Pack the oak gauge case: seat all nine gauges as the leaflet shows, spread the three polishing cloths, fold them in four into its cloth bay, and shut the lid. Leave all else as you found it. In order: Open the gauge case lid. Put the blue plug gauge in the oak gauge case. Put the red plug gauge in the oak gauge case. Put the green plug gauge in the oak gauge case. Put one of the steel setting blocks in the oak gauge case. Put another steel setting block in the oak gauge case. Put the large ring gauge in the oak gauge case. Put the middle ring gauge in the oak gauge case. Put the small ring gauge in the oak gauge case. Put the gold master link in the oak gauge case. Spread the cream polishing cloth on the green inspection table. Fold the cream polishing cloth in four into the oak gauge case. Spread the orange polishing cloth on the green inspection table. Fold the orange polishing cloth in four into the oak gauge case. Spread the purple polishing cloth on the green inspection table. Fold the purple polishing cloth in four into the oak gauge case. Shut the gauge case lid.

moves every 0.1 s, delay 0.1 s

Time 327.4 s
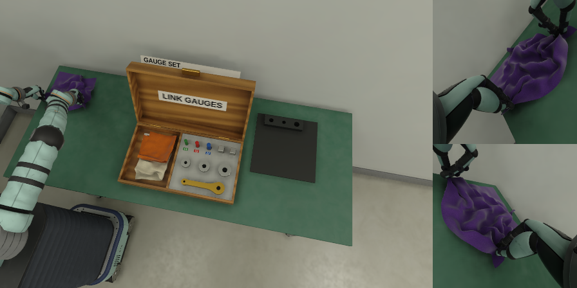C569 R333766405500600501492499600000t512532605i518542605m503542606e362687322 L288766409500600501469501405000t509458603i517468601m502455607e233682346

R502488494499503500500 L500489496
R501493496 L500493498500499500500
hold
hold
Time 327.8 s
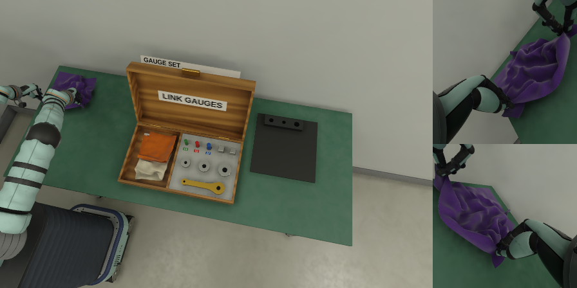C569 R334762403500600500496500600000t513532606i518541605m506542606e364680322 L288761409500600501470501405000t509458603i517468601m502455607e232678346

hold
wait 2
R502494497500501500500 L500494498
R503490496500502500500 L501490498500498500500
R504486494500504500500 L502485497500497500500e505491500
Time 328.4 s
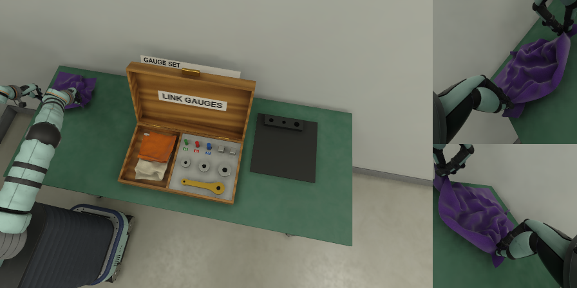C569 R335761403500600500496500600000t513532606i518541605m506542606e364679322 L288761408500600500470500405000t509458603i517468601m502455607e231677346

R506481493500505500500 L502481496500497500500e505486499
R508476492500506500500 L502476496500496501500e503485498
R508473492500507500500 L503471496500495501500e502485498
R508471492500507500500 L504470496500496500500e501484497
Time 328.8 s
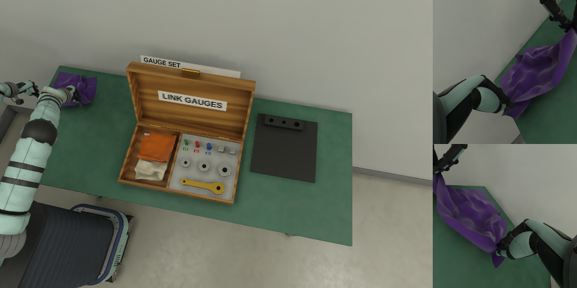C569 R337753401500600500503500600000t513532606i518541605m506542606e366671320 L289753408500600500475500403000t509458603i517468601m502455607e232671345

R507471492500506500500 L504471496500497500500e501485497
R507470492500504500500 L504471496e501485497
R507471493499503500500 L503471496e500486496
R506470494499503500500 L504470496e500486496
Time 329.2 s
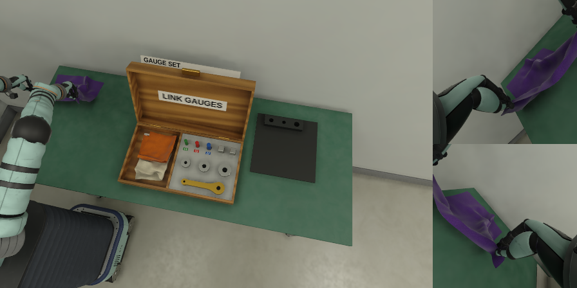C569 R340741398500600501512500599000t513532606i518541605m506542606e369660317 L290741407500600500480500402000t509458603i517468601m502455607e232663343

R506471493 L504472496e502487496
R506470494500502499500 L504470497e501486495
R506471494500503500500 L504471496e500489496
R505470494 L504471496
